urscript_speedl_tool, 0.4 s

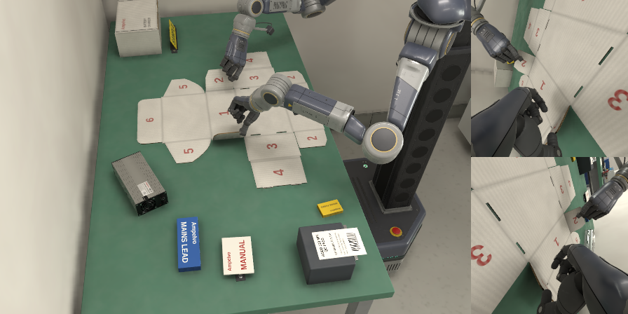R -40 962 1317, -52 85 7, 13 16 -98, 24, tips 16 20 105, 17 75 108, 6 43 74, -10 40 66, -21 39 60. L -2 961 1035, -48 85 -20, 13 -16 -98, 24, tips 16 -20 105, 17 -74 107, 6 -44 74, -10 -40 66, -21 -39 60. Base. Camera 1019, -1 72 69, 100 1 0

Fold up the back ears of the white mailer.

speedl(in_tool([-0.036, 0.007, -0.039, 0.00, 0.01, 0.00]), a=5) # right
rq_move(196) # right
set_thumb([0.004, 0.001, 0.000]) # right
set_index([0.000, 0.000, 0.000]) # right
set_middle([0.000, 0.000, 0.000]) # right
set_ring([0.000, 0.000, 0.000]) # right
set_little([0.000, 0.000, 0.000]) # right
speedl(in_tool([-0.035, -0.008, -0.040, 0.00, 0.00, 0.02]), a=5) # left
rq_move(198) # left
set_thumb([0.003, -0.002, 0.001]) # left
set_index([0.000, 0.000, 0.000]) # left
set_middle([0.000, 0.000, 0.000]) # left
set_ring([0.000, 0.000, 0.000]) # left
set_little([0.000, 0.000, 0.000]) # left
set_base([0.000, 0.000, 0.000])
